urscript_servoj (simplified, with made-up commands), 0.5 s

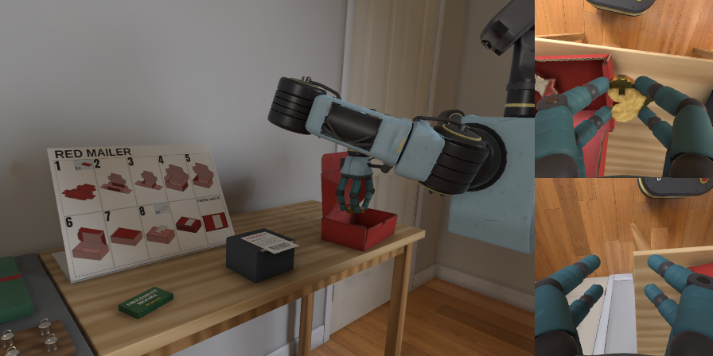R joints 99 87 -85 133 100 -99 -44, 340 -312 140, 0 0 -100, 0 100 0, 48, tips 19 -32 131, 19 32 131, -19 31 131, -19 -32 131. L joints 111 35 -101 118 106 -84 0, 376 79 128, -1 1 -100, -18 98 1, 24, tips 20 19 130, 19 -22 130, -19 -20 130, -19 24 130. Torso joints 569. Base. Camera -216 830 361, 78 -60 -18, -60 -80 4
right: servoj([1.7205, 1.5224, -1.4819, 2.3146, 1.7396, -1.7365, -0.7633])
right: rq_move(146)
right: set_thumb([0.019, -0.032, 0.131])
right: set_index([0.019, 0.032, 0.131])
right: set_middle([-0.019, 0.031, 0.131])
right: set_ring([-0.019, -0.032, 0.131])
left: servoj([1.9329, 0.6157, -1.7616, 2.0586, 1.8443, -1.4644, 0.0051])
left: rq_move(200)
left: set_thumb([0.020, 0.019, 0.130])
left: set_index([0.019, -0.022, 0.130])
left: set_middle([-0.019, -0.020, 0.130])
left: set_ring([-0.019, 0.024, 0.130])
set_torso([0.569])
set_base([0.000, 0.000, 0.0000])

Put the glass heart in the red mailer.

right: servoj([1.7190, 1.5247, -1.4832, 2.3147, 1.7388, -1.7333, -0.7656])
right: set_thumb([0.019, -0.031, 0.131])
right: set_middle([-0.019, 0.032, 0.131])
right: set_ring([-0.019, -0.033, 0.131])
left: servoj([1.9304, 0.4973, -1.7646, 1.9842, 1.8477, -1.4323, 0.0763])
left: rq_move(234)
left: set_thumb([0.018, 0.010, 0.127])
left: set_index([0.024, -0.004, 0.123])
left: set_middle([-0.014, -0.004, 0.124])
left: set_ring([-0.014, 0.003, 0.123])
set_base([0.000, 0.000, 0.0001])
